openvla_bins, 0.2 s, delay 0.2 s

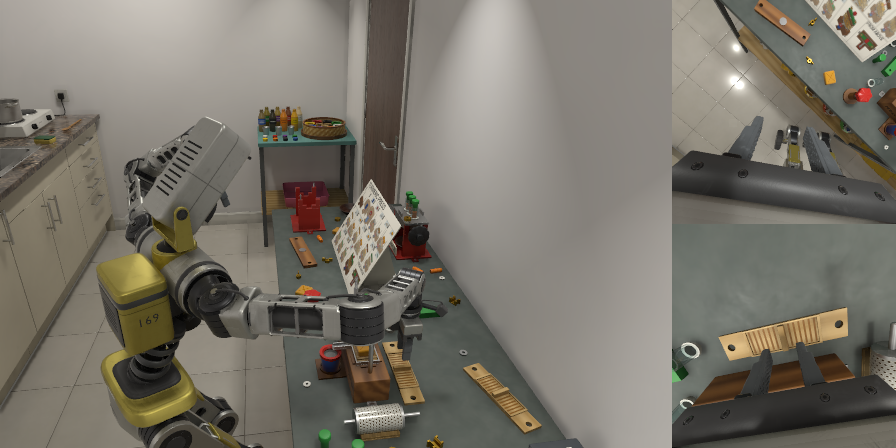R 177 328 1258, -2 90 43, 15 43 -89, 34. L -355 -76 1486, 21 78 58, 63 34 -69, 57. Base. Camera 911, 2 -90 -43

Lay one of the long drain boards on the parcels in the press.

128 142 135 128 128 128 79 128 128 128 128 128 128 131 128 128 128
